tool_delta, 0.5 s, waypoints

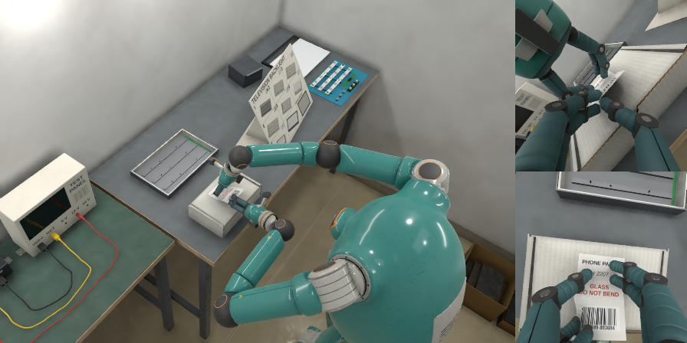R -15 1291 1011, -24 95 22, 44 -10 89, 23, tips 0 -21 145, 12 20 147, -12 19 147. L 38 1287 953, -64 33 69, 66 69 28, 0, tips 0 6 143, 12 -7 145, -12 -7 146. Base. Camera 1386, 7 76 65, 100 -9 0

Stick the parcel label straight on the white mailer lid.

R495499512500500500501t500499500i500501500m500501500 L499500501500500500500t500496498i500504498m500504499 B500500500
